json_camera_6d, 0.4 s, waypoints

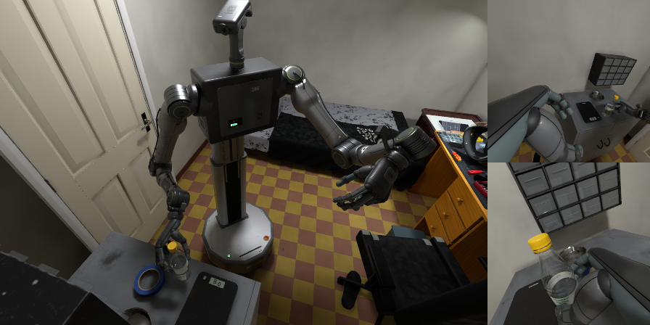R -248 381 842, 50 86 -8, -78 41 -47, 52, tips 18 20 148, 28 90 149, 8 90 149, -12 51 67, -26 50 60. L 304 93 693, -63 42 66, 33 -62 71, 61, tips 18 -16 148, 28 -95 149, 7 -95 149, -12 -48 79, -25 -46 71. Camera 946, 0 -76 -65
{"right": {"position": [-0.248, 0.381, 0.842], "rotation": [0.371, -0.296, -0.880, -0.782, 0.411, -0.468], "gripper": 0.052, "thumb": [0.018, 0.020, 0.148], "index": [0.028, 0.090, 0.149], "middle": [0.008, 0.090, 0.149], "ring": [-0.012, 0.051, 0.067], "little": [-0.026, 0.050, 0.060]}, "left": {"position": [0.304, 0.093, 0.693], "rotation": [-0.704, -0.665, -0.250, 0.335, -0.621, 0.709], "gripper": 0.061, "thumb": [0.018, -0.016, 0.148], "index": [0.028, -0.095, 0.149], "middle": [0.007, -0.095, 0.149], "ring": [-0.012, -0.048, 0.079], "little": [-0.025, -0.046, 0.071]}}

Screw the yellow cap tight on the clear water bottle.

{"right": {"position": [-0.252, 0.385, 0.846], "rotation": [0.361, -0.284, -0.888, -0.801, 0.393, -0.451], "gripper": 0.037, "thumb": [0.020, 0.037, 0.146], "index": [0.027, 0.082, 0.148], "middle": [0.007, 0.083, 0.147], "ring": [-0.012, 0.051, 0.067], "little": [-0.025, 0.049, 0.061]}, "left": {"position": [0.304, 0.093, 0.693], "rotation": [-0.704, -0.665, -0.250, 0.335, -0.621, 0.709], "gripper": 0.061, "thumb": [0.018, -0.016, 0.148], "index": [0.028, -0.094, 0.149], "middle": [0.007, -0.096, 0.149], "ring": [-0.012, -0.048, 0.079], "little": [-0.025, -0.046, 0.071]}}
